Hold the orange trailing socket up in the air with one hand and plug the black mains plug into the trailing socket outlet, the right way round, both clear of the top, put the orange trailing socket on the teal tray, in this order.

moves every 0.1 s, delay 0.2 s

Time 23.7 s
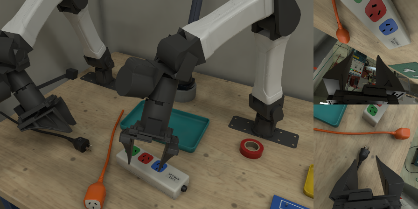C535 R444625396549584476504470405053 L490621358479585451598515484064

R498502499514530489500 L449517501489495491500
R499500499510523492500 L464516502489497493500
R500498499505514495500 L481512502492498495497
L492508502496499497497
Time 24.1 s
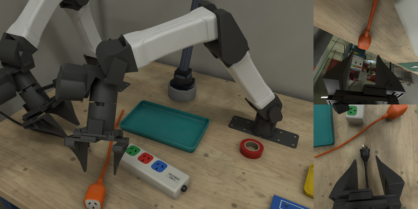C535 R444628396550583474457497410053 L466625357492578439600503491064

L497505501499499498497
R499496499
hold
hold
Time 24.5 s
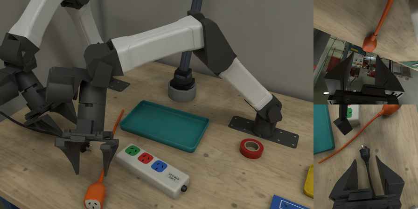C535 R444628396550582473453500412053 L464626358494577436600501492061

hold
R502500499499501500500 L501508497500500498500
R504506499498501501500 L503512494500501498500
R507514501498501503500 L504518491500502498500
R511520501498500504500 L508525486501502497500
R511522500498499504500 L508525485502502498500
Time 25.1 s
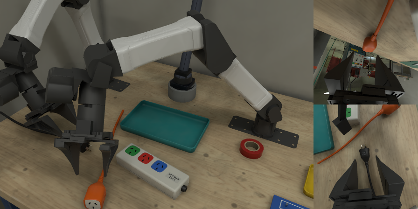C535 R444629396550582473452500412053 L464627357493577436600501491061

R508521498 L506523487
R505521498499500502500 L503523492501501500500
R504523501 L500521496
R502522503 L498518497
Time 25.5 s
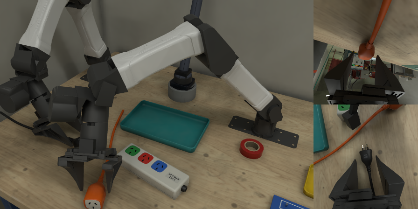C535 R448637396547583471453495412053 L466636352494577437599498489061

R502519503 L499518497
R501513502 L502518499
L503516500
hold
